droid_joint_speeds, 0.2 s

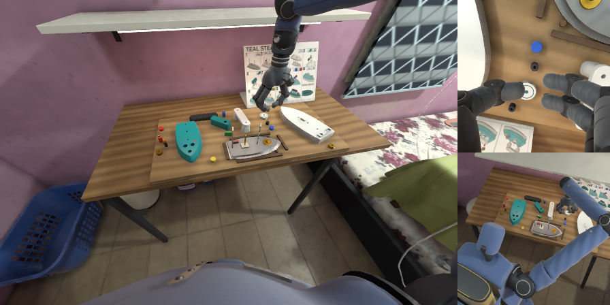R joints 128 30 -121 106 -71 28 46, 745 -154 104, 0 0 -100, -43 90 0, 21, tips 0 -23 158, 15 21 160, -15 21 160. Torso joints 465. Base. Head 3 48. Camera 135 -1 479, 67 3 -75, 5 -100 0

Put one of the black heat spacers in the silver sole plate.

[-0.10, 0.00, -0.09, 0.06, 0.14, -0.14, 0.07, 0.86, 0.000, 0.000, 0.000, 0.000, 0.000, 0.000, 0.000, 0.000, 0.000, 0.000, 0.000, 0.000, 0.00, 0.00, 0.00]
